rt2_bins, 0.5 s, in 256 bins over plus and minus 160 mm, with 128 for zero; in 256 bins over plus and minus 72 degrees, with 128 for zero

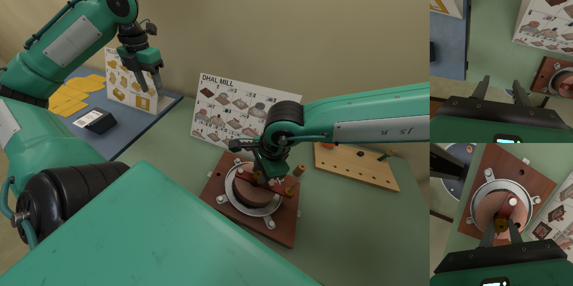R 368 50 149, 0 1 -100, 71 71 0, 30. L 368 460 300, 0 0 -100, 17 -99 0, 53. Base. Camera 118 45 548, 54 36 -76, 56 -83 0

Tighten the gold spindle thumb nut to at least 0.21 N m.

0 128 128 128 128 128 106 208 128 128 128 128 128 128 131 128 128 128
